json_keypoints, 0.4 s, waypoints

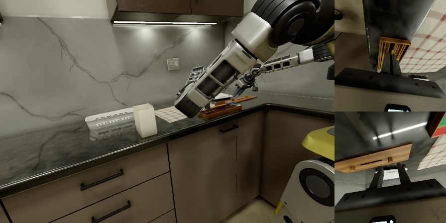R 684 -140 908, 63 16 -76, -23 97 1, 37. L 508 171 903, 25 -29 -92, 95 25 17, 4. Camera -257 542 1139, 95 -18 -27, -21 -97 -11
{"right": {"points": [608.9, -158.6, 999.7, 690.7, -167.7, 907.8, 677.3, -112.3, 908.1]}, "left": {"points": [478.5, 205.9, 1014.0, 519.3, 173.6, 905.1, 496.7, 167.7, 901.0]}}

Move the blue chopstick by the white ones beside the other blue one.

{"right": {"points": [609.3, -158.2, 999.7, 690.6, -167.4, 907.5, 677.2, -112.0, 907.7]}, "left": {"points": [485.6, 195.5, 1000.1, 523.2, 168.1, 889.0, 504.1, 163.3, 885.6]}}
